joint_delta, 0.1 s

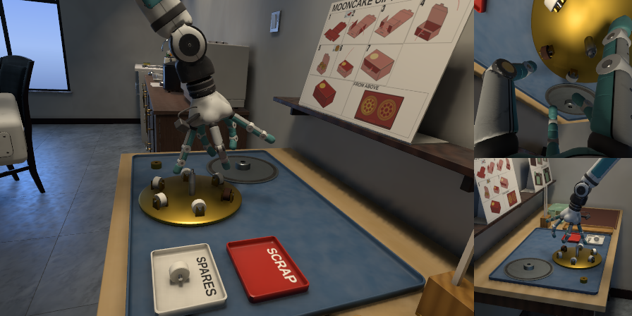R joints 21 17 125 1 18 -82, 538 -181 119, 33 -12 -94, 50 87 6, 80, tips 0 -55 147, 110 -36 132, 26 36 147, -26 36 147, -113 -37 129. Torso joints 653. Camera 160 -697 342, 59 73 -34, 79 -61 7

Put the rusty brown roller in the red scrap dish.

R532468562484431616480t500509500i502499497m493491500r507490500l500500500
